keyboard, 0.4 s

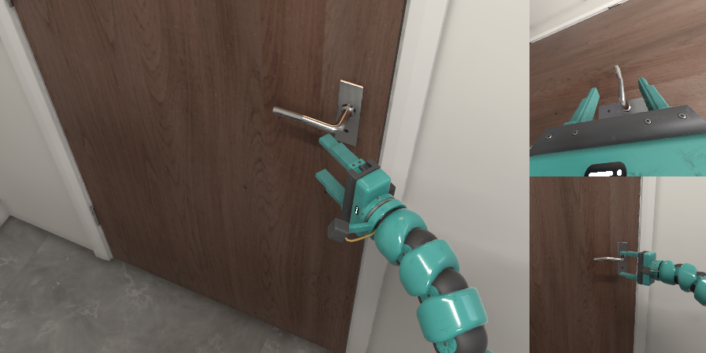R 76 852 674, -56 6 83, 3 -100 9, 70. Camera 1881, -2 80 60, 100 3 0

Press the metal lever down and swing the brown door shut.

> d10 r1 s19
